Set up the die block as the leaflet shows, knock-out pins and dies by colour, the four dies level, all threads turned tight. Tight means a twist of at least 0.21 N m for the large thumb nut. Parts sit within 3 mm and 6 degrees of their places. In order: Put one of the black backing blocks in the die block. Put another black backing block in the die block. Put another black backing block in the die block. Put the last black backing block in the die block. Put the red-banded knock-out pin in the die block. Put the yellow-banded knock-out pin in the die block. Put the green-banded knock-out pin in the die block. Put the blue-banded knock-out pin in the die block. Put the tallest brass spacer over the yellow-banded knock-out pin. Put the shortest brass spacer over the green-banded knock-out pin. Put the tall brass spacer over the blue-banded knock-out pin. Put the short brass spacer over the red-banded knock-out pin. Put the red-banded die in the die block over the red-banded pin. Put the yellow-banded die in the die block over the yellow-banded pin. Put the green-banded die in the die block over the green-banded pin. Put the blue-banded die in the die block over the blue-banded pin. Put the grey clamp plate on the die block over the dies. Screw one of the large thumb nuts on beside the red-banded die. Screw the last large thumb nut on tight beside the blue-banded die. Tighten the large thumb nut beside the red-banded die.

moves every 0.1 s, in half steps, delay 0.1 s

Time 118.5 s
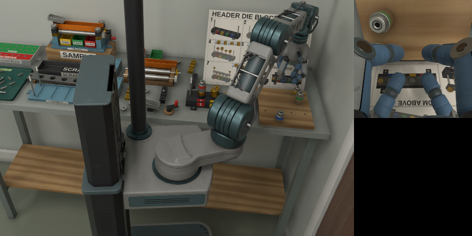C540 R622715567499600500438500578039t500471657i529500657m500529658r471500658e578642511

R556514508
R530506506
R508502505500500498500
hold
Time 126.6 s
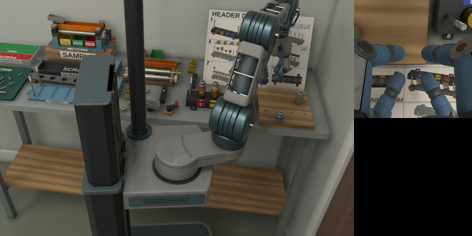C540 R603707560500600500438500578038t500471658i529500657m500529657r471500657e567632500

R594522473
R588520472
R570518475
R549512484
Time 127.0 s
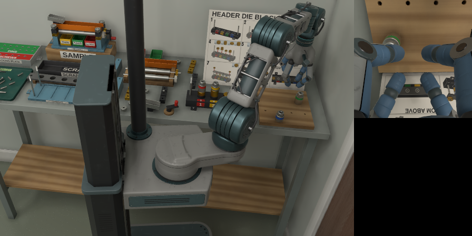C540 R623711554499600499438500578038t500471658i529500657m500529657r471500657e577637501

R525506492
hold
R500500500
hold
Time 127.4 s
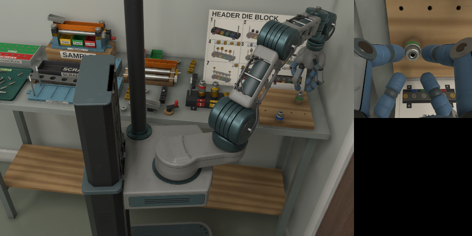C540 R628713553500600500438500578038t500471658i529500657m500529657r471500657e579638501

R500502500
R500516500
R500532498
R500546498
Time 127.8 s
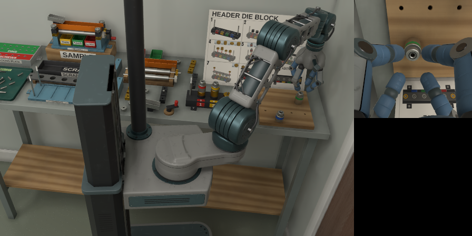C540 R628715553500600500438500578038t500471658i529500657m500529657r471500657e579639501

R500550498t500505500i496500500m500495500r504500500
R500542498
R500530500t500505500m500495500r504500500
R498516500t500505500i496500500m500495500r504500500
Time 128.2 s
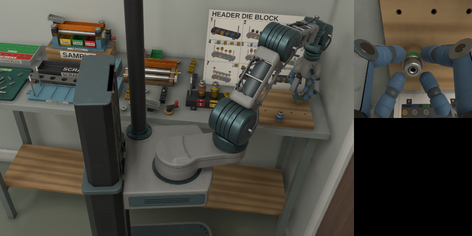C540 R628725552500600500438500578031t500476658i526500657m500525657r474500657e580641502

Rt500505500i496500500m500495500r504500500
R500500500t500501500i496500500m500499500r505500500
Ri496500500r499500500
Rt500503499i499500500m500496499r502500499
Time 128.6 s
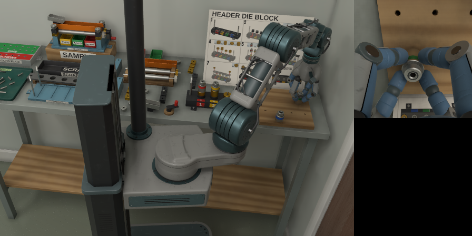C540 R628726553500600500438500578027t500478658i523500657m500524658r477500658e580641502

Rt500508497i493500497m500489496r508500496
R500496500t500512495i488500494m500484493r515500493
R500470500r514500494
R500438500
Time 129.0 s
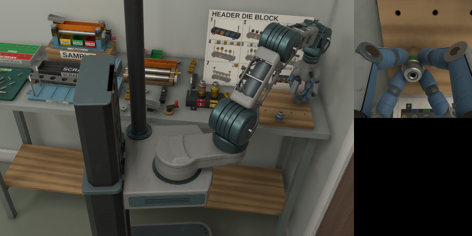C540 R628725552500600499438500578024t500479658i521500657m500522658r478500657e580640502

R498410500t500511495i487500494m500484492r514500494
R490402503i486500493m500483492r515500493
R459420515t500513494i484500492m500481491r517500492
R424448529m500480490r518500491
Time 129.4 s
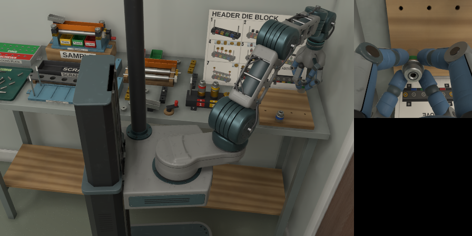C540 R626707553500600500438500579024t500479658i521500657m500522658r478500657e575636500

R403472537500500500500
R399486537
R396492528
R394492520500498500500
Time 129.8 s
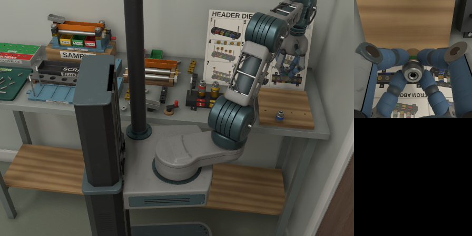C540 R605702560500600500438500579024t500479658i521500657m500522658r478500657e564630500

R391492508
R392494496
R395494482
R396494472
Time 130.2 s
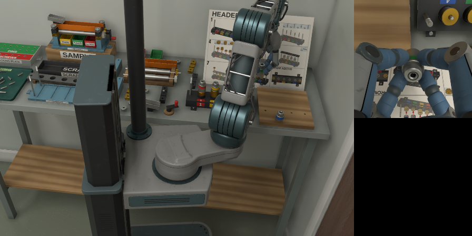C540 R582701561501600500438500578024t500479658i521500657m500522658r478500657e554625493

R398498466
R406504467
R430516475
R455522483
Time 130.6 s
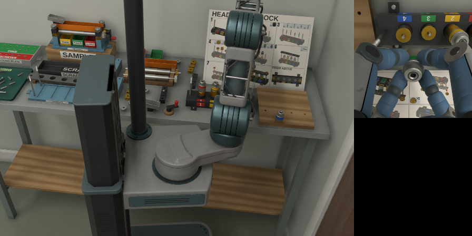C540 R561701554501600501438500578024t500479658i521500657m500522658r478500657e548622483

R478516492
hold
hold
hold
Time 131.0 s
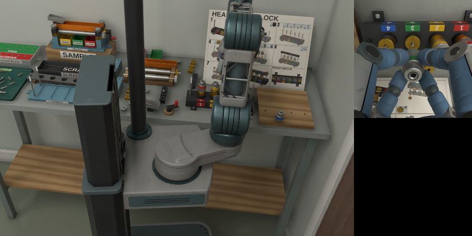C540 R557704553501600500438500578024t500479658i521500657m500522658r478500657e548622483

R500510496
R498522496
R498530496500498500500
R500532498
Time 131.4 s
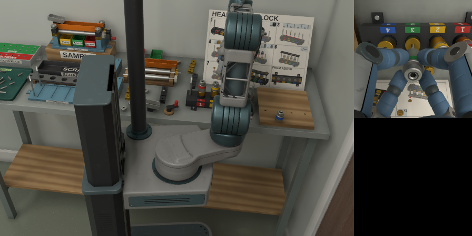C540 R557707552500600500437500578024t500479658i521500657m500522658r478500657e548622483

R500532498
R500532500
R500528500
R500520500
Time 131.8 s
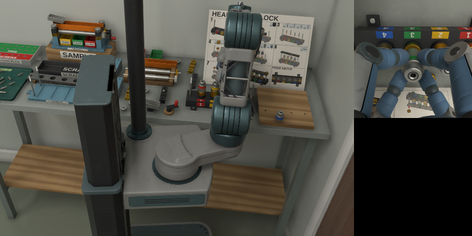C540 R557715552501600500437500578024t500479658i521500657m500522658r478500657e549623486

R500510498
hold
hold
hold
